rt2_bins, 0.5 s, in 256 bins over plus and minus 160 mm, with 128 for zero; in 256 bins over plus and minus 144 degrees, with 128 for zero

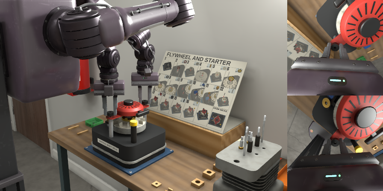R 325 -4 204, 0 0 -100, 72 -69 0, 25. L 512 -5 203, 0 0 -100, -72 69 0, 25. Base. Camera -332 -818 598, 68 66 -30, 70 -72 0

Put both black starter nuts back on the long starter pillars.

0 129 128 128 128 128 121 168 128 128 128 128 128 121 159 128 128 128
